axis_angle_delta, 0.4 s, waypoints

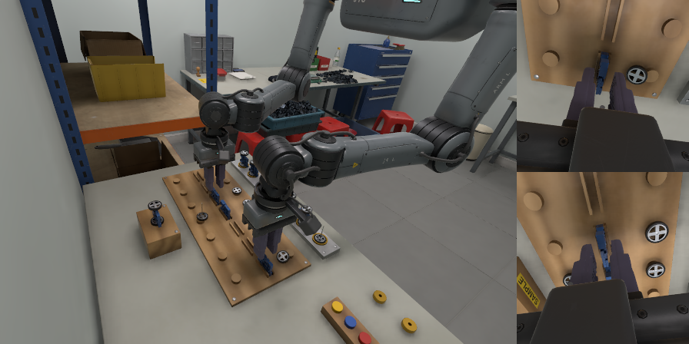R 450 -107 56, -1 0 -100, -100 1 1, 20. L 453 149 56, -1 0 -100, -100 1 1, 20. Base. Camera 702 441 481, -49 -69 -53, -84 53 9

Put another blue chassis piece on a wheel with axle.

right position: 0.0 -0.1 -2.4; rotation: 0.96 -0.28 -0.02 1.1
left position: 0.0 0.0 -2.5; rotation: 0.97 -0.26 0.02 1.1; gripper: 2.1
base: 0.0 0.0 0.0
